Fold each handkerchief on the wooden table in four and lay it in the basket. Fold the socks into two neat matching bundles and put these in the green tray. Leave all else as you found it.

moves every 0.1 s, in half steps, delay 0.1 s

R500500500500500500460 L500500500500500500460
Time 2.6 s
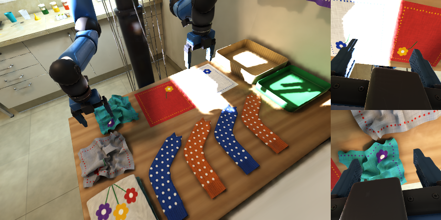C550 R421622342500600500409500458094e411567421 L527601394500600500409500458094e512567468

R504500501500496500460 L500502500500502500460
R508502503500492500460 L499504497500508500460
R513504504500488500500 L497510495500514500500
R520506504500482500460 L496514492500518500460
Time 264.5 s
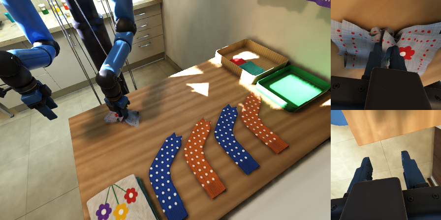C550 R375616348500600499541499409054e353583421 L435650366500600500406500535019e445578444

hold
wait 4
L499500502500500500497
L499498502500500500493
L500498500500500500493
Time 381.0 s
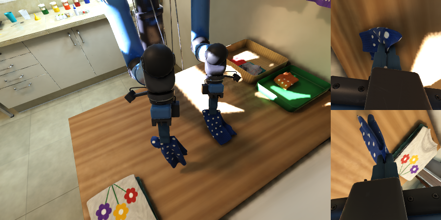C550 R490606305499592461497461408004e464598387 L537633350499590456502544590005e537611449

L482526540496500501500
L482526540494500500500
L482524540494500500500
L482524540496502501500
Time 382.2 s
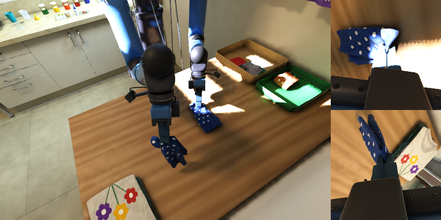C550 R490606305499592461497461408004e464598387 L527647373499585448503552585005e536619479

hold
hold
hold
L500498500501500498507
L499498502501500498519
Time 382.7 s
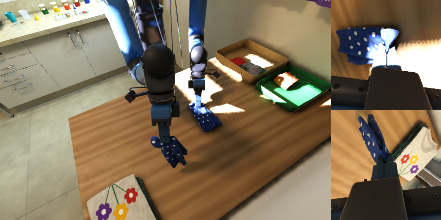C550 R490606305499592461497461408004e464598387 L527647373498585447502553585005e536619481

L499496502
L499496502
L499496502
L499496502
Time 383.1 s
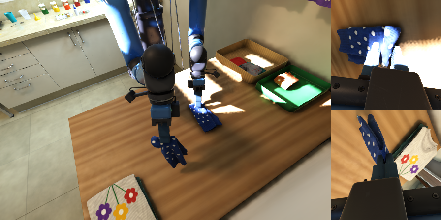C550 R490606305499592461497461408004e464598387 L527647374499585447503553585024e536619481

L499496502
L501496504
L500496513
L501494522
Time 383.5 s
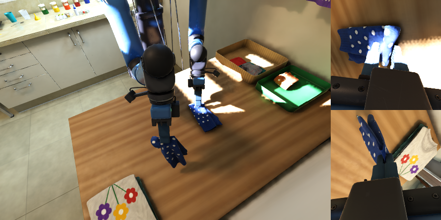C550 R490606305499592461497461408004e464598387 L527646374499585447503553585024e536619481

L500486525504500501500
L501476523510500501516
L504466520515498499500
R500500500 L509458516517496499500
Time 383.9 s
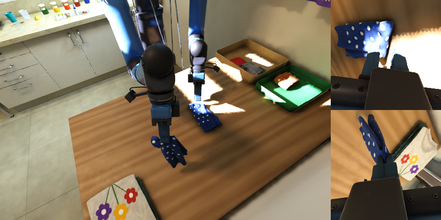C550 R490605305499592461497461408004e464598387 L527642380499587451502549587024e536620483

R506500502 L525460513515494501500
R511498506 L543464517513492500500
R516498508 L557470519511490499500
R520496509 L564474522511490499528
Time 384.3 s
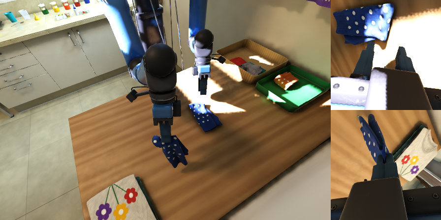C550 R492606306499592461497461408004e464598387 L534633383501592461498539592040e536619476

R524498510 L567482520508490501500
R528498511498500499500 L563490519506490500500
R533498513 L559494518504490499500
R537498517 L559496518503490499500
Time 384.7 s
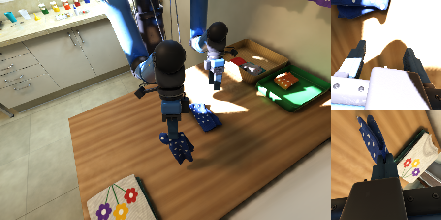C550 R498605308499592461497461408004e467598389 L548630388503594466491534594068e538619474

R542498518 L559496518503490499500
R544498519 L562496517503490499500
R546498520497498501500 L562498517502490501500
R546500520 L560498516502490501500
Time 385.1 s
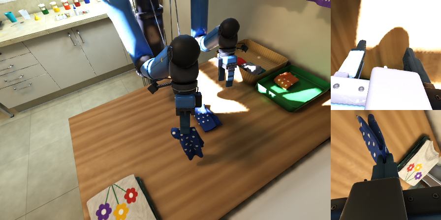C550 R507605312499592460497460408004e471597390 L562629392506595468484532593068e540619474

R544500519 L556498515503492499500
R544498519 L548498514503492499500
R547498522 L537500510
R549500523 L525500506500496500500
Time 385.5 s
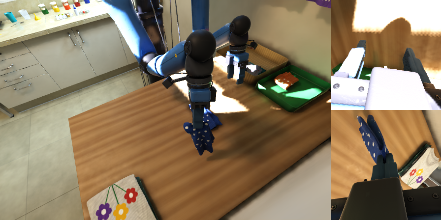C550 R517605317499592460498460408004e476596392 L573629395507595470478531592068e543618473

R551500524 L513500504
R555500525
R554500527
R551502525
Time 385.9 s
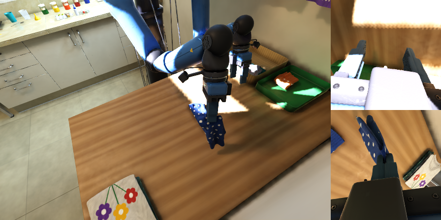C550 R529605322499592460498460408004e482594395 L576629395507595470477531592068e543618473

R545502522
R540504520
R528508516
R517514512
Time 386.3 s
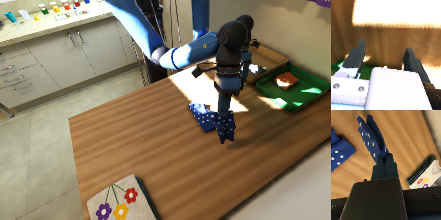C550 R539606327499592460498460408004e487592397 L576629395507595470477531592068e543618473

R506528515501500498500
R499540521503500499500
R493534527500500500500
R489522534 L500498500
